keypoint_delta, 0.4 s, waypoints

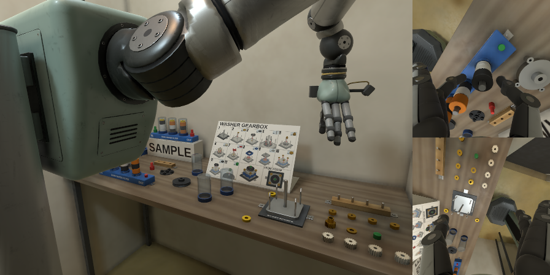R 338 150 653, 0 100 -1, -21 -1 -98, 126, tips 0 -73 146, 23 101 131, 0 73 147, -23 102 129. L -508 360 1211, 0 100 -4, -6 4 100, 56, tips 0 38 145, 23 -99 133, 0 -36 146, -23 -100 132. Base. Camera 1291, -1 22 97, 100 3 0

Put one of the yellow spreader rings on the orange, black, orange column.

R487514505499500496501500507t500504499i500502499m500494500r500500500 L502483500499500504500499495t500501500i500496497m500500500r500497498 B500500500
